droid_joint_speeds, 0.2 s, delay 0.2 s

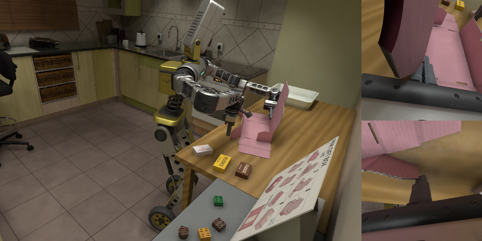R joints 95 57 -104 131 85 -81 76, 323 -193 43, 1 0 -100, -2 -100 0, 0. L joints 60 32 -59 59 124 -72 -83, 552 95 57, -2 -89 -45, -100 2 0, 3. Torso joints 396. Base. Camera 352 -1273 611, -24 87 -44, 95 29 7

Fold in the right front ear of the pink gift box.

[0.00, -0.04, 0.01, -0.02, 0.01, -0.01, 0.02, 1.00, 0.00, -0.01, 0.00, -0.03, 0.01, -0.01, -0.02, 1.00, 0.000, 0.000, 0.000, 0.00]
